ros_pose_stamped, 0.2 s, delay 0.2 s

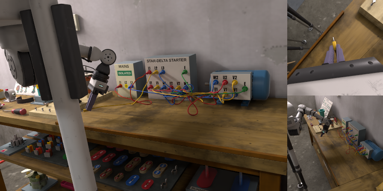R 569 53 61, -30 40 -87, 80 60 0, 9. Base. Camera -287 -426 343, 93 26 -26, 24 -97 -11
pose: {position: {x: 0.5685, y: 0.0529, z: 0.0610}, orientation: {x: -0.433, y: -0.864, z: -0.117, w: 0.230}}
gripper: {position: 0.0095}
base: {forward: 0.0000, left: 0.0000, turn_left: 0.000}

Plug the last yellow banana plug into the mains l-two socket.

pose: {position: {x: 0.5787, y: 0.0514, z: 0.0707}, orientation: {x: -0.479, y: -0.839, z: -0.129, w: 0.224}}
gripper: {position: 0.0000}
base: {forward: 0.0002, left: -0.0001, turn_left: 0.000}
